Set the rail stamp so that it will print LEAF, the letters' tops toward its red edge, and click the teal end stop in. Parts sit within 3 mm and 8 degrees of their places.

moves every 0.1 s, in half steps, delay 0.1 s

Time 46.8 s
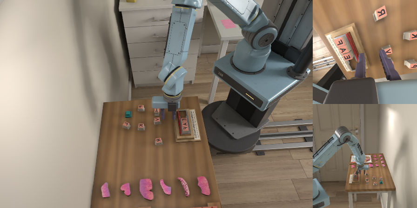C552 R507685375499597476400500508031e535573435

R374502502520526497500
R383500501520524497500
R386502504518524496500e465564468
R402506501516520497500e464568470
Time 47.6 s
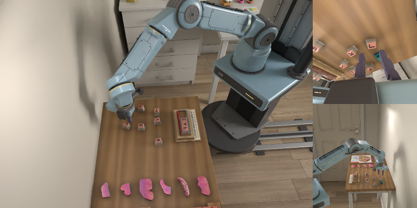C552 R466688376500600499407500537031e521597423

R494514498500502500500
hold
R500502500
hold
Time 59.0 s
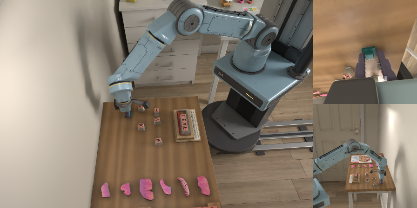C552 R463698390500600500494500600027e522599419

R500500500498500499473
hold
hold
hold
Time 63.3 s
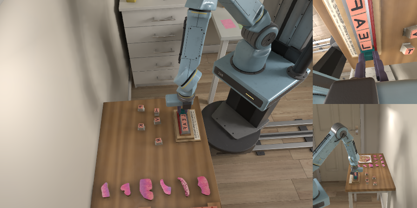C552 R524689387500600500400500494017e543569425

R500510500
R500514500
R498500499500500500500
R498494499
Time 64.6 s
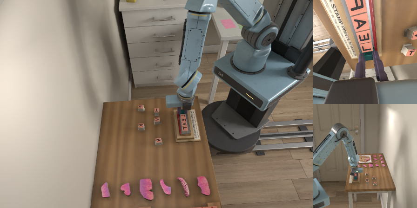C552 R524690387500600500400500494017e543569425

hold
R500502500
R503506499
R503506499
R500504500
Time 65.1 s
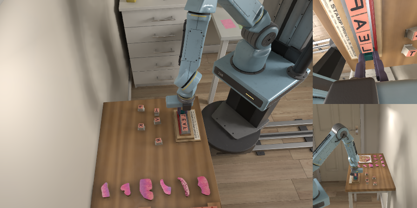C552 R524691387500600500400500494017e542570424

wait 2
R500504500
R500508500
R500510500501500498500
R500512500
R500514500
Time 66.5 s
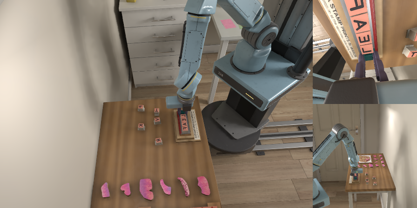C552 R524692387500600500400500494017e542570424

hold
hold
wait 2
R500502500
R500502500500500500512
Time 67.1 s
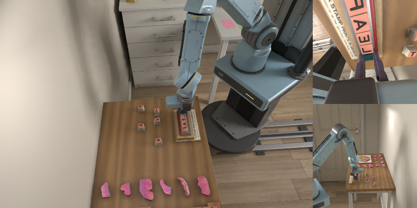C552 R524691387500600500400500494017e542570424

hold
R500500500
hold
hold
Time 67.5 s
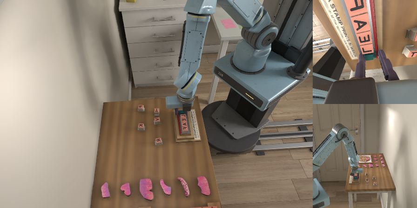C552 R524691387500600500400500494029e542570424

hold
R502490501
R503476499500500500540
R502458494499500502540
R502444488500500500540
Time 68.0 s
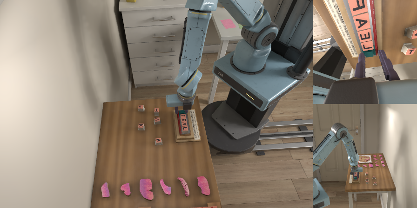C552 R525688386500600500400500494033e543569425

R502430477500500500533
R501424467
R500428458
R500440458
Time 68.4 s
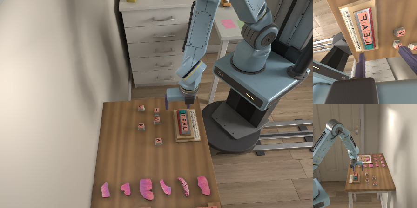C552 R525672381500600500400500494072e550562429

R501458467
R502474477
R501490490
hold
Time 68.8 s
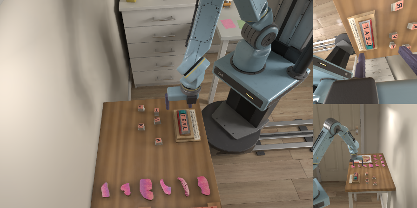C552 R525664374500600500400500494072e554559429

R500500500
hold
hold
hold
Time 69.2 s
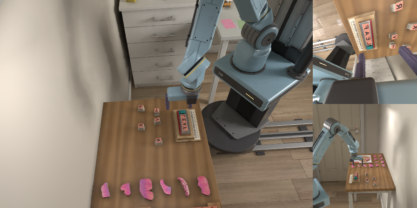C552 R526664374500600500400500494072e554559429

hold
hold
hold
hold
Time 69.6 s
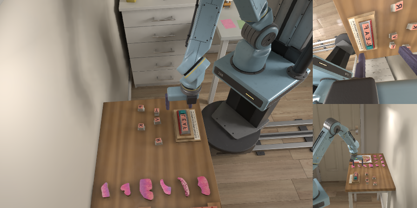C552 R526664374500600500400500494072e554559429

done
